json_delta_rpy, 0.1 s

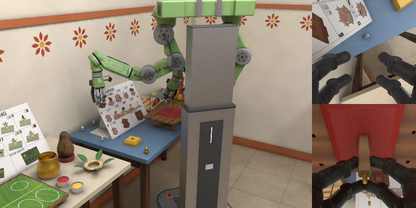R 305 94 182, 25 24 -94, -69 72 0, 9, tips 18 -12 145, 18 14 145, -18 5 142, -18 -5 142. L 181 564 256, 0 0 -100, -97 -24 0, 37, tips 19 27 147, 18 -26 147, -18 -26 147, -18 26 147. Base. Camera -1645 737 895, 90 -26 -34, -28 -96 0

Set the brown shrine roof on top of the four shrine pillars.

{"right": {"position": {"x": 5.2, "y": -0.9, "z": 21.8}, "grip": 0.00}}
